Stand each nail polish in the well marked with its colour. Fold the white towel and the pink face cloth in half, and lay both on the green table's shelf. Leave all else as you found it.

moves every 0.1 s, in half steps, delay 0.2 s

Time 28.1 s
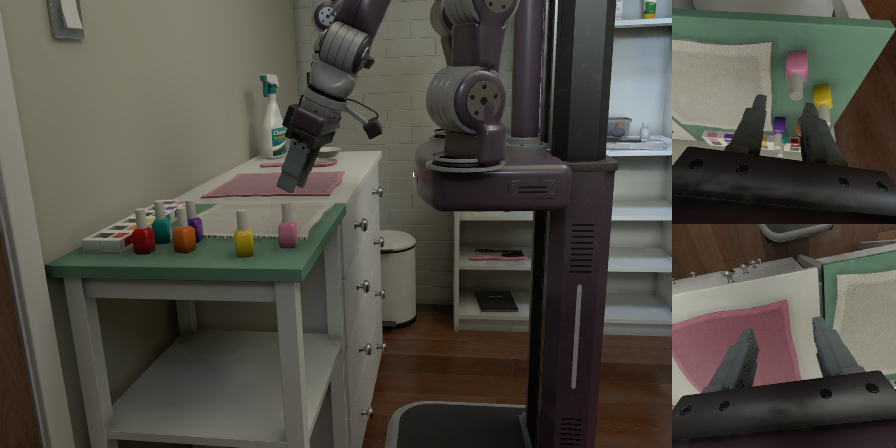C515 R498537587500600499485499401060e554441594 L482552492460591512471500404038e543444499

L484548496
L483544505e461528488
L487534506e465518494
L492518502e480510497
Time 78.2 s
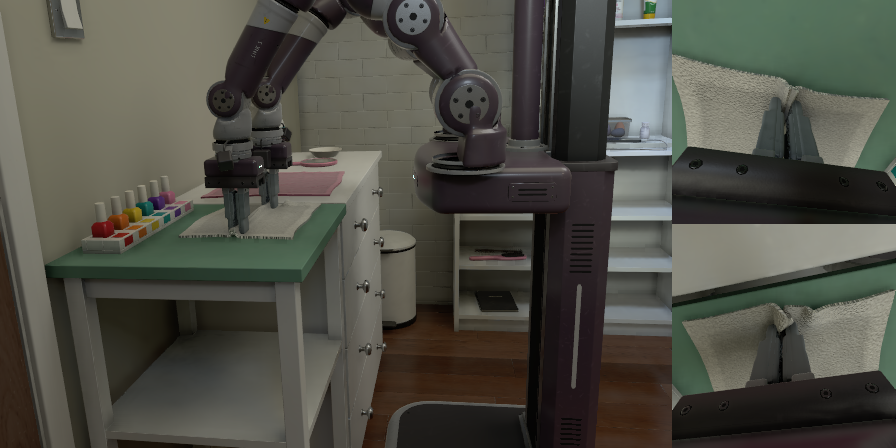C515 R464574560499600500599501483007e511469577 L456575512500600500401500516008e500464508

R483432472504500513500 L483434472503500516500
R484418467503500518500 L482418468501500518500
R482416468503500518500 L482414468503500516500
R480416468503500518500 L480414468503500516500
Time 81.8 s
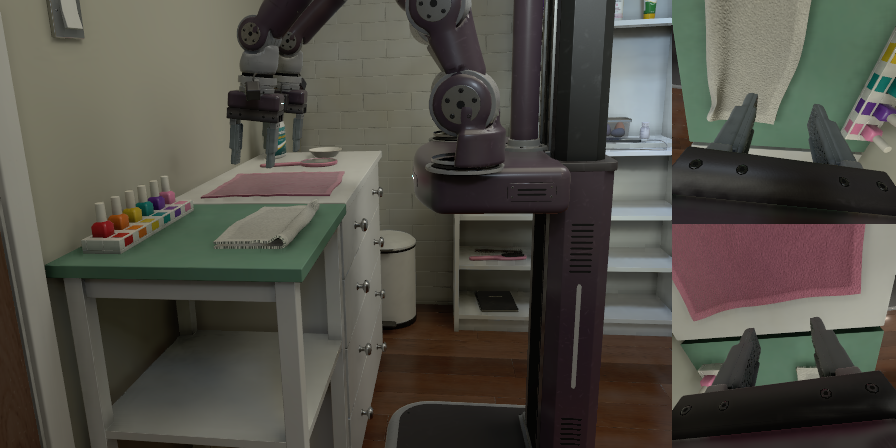C515 R467547595488599501598512487059e531451595 L460547535487599501402487512059e520450515

R475486580 L479484562
R481488564 L483486549
R492494536502500501500 L491492526501500502500
R497498511
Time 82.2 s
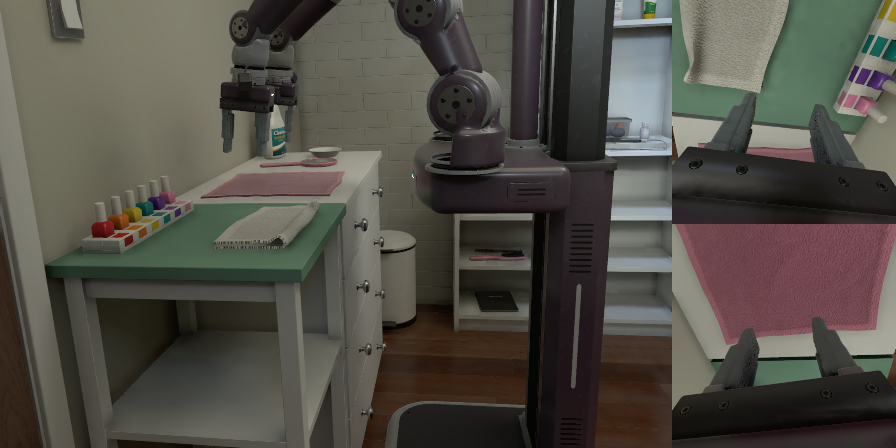C515 R462544612487599501599513489059e528452602 L454544548487599501402487511059e516453521

L502498499
R501498498
hold
hold
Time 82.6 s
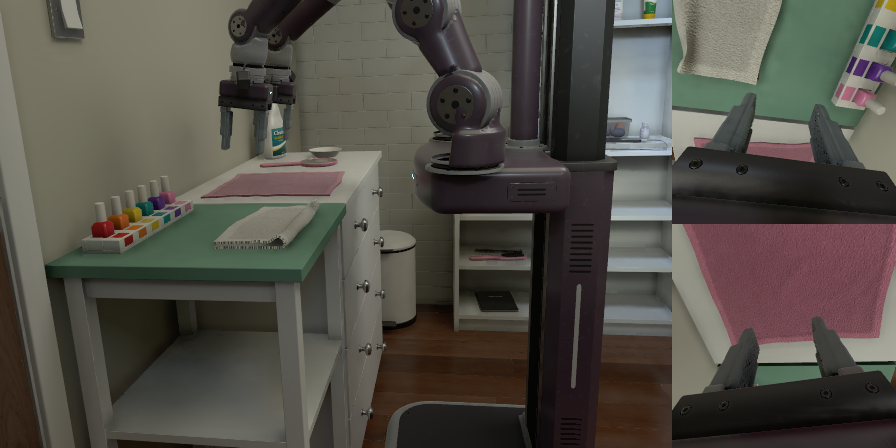C515 R461544614487599502598513489059e528453603 L454543550486599501402486511059e516453522

L501500498
R501498498 L501500496
hold
hold
hold
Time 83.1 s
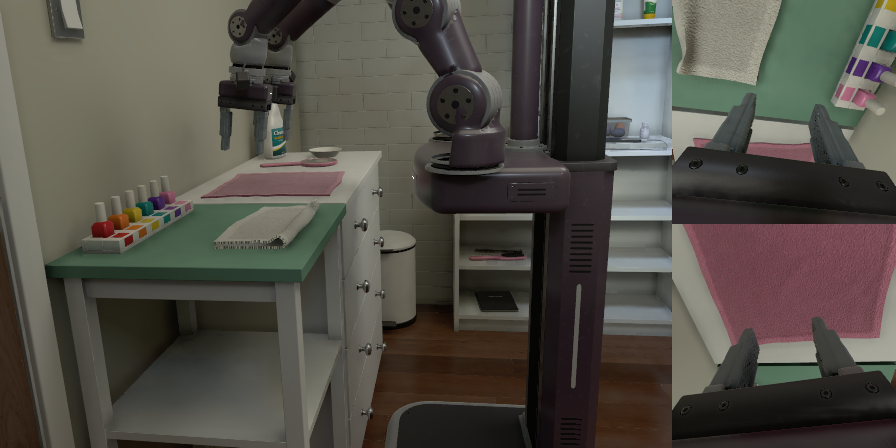C515 R461544614487599502598513489059e528453603 L453544549486599501402486511059e516454522

B500497500
B500486500
B499472500
R502500508 B498458500
B498448499
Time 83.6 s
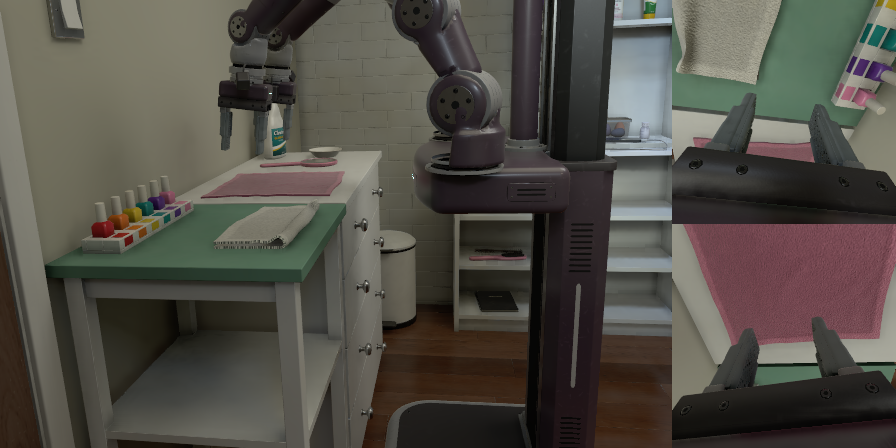C515 R461543616487599502598513489059e529453608 L454544551486599502402486511059e517454527

B498442499
B498441499
B498443499
B498450499
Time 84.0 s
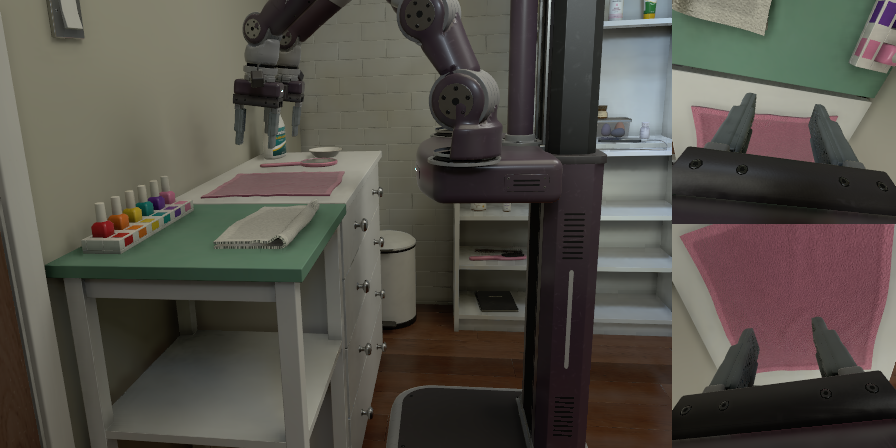C515 R466544640487599502598513488059e534453632 L459543576486599501402486512059e522454551

B499459500
B499472500
B500487500
hold
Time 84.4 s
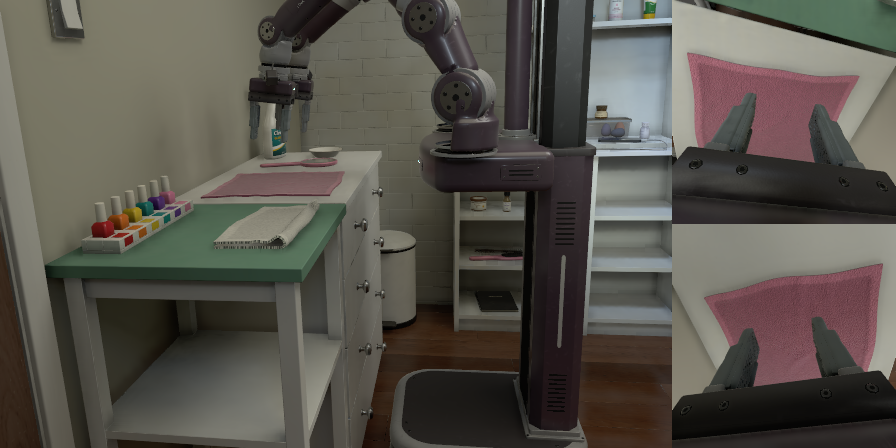C515 R470544661487599501598513488059e537453650 L463543596486599501402486512059e525454569

hold
hold
hold
hold
